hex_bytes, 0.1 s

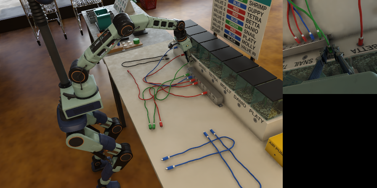R 234 829 1317, 30 95 10, -34 1 94, 22. Base. Camera 929, -7 63 77, 99 10 0

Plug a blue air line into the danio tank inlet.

80F7FD79B800800800D7C800800800
